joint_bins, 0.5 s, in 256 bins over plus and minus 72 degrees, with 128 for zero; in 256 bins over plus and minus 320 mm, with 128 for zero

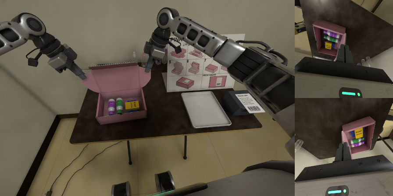R joints 74 28 -64 72 85 -89 -42, 551 -110 190, 3 34 -94, -99 12 1, 2. L joints 86 35 -84 66 102 -82 -58, 562 179 190, 0 -34 -94, 100 4 -2, 2. Torso joints 377. Base. Head -12 50. Camera 116 -16 509, 63 -13 -77, -21 -98 0

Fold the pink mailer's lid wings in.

124 135 127 152 115 134 176 0 131 140 122 156 119 143 177 0 128 128 128 128 128 128
